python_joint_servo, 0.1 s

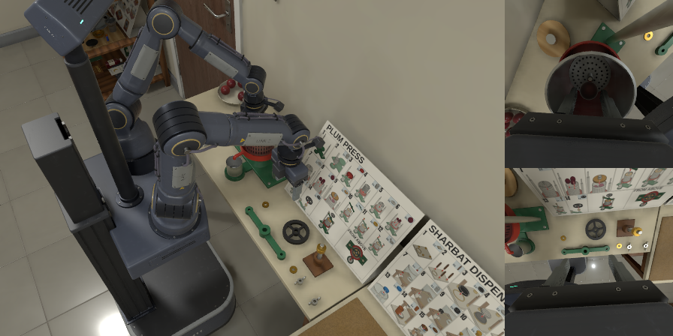R joints -58 7 -69 112 -15 62 -4, 359 -306 242, 0 0 -100, -1 -100 0, 74. L joints -32 42 -3 95 -19 54 -18, 441 4 154, 0 0 -100, -87 -49 0, 43. Torso joints 512. Base. Camera -111 -887 1236, 33 54 -78, 85 -53 -1
right.servo_j([-1.009, 0.117, -1.203, 1.956, -0.266, 1.089, -0.063])
right.gripper.move(0.074)
left.servo_j([-0.562, 0.733, -0.060, 1.667, -0.325, 0.943, -0.322])
left.gripper.move(0.043)
torso.move(0.512)
base.move(0.000, 0.000, 0.000)

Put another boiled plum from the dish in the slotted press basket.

left.servo_j([-0.578, 0.671, -0.046, 1.625, -0.310, 1.050, -0.332])
